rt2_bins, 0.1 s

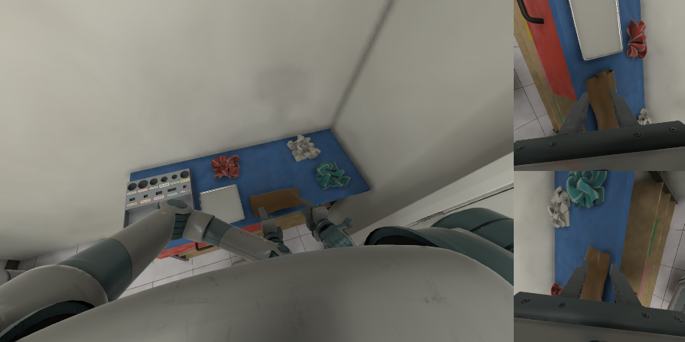R 364 -282 840, 74 1 -67, -67 0 -74, 47. L 360 -92 839, 75 0 -67, 67 1 75, 46. Base. Head -12 58. Camera 119 -16 1610, 52 -11 -85, -21 -98 0

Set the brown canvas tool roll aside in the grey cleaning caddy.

0 127 126 132 128 128 128 154 127 130 132 127 127 128 154 128 128 128 128 128
